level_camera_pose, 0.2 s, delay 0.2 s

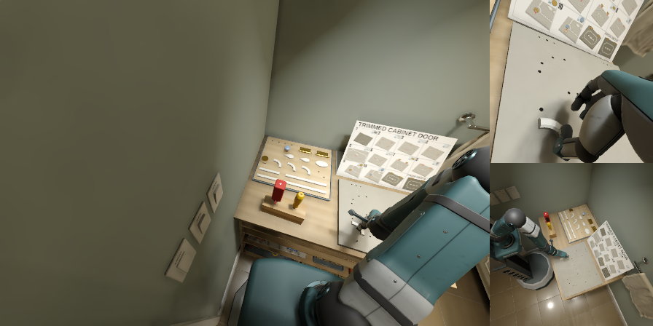R 507 783 291, -5 100 6, 81 0 59, 15, tips 17 26 107, 18 68 108, 6 44 74. Base. Camera 837, 0 78 62, 100 0 0
R627696323495600506581500559015t500500500i500500500m500500500 B500500500

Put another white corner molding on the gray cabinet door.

R626692324495600508582499558010t500505498i500496498m500500498
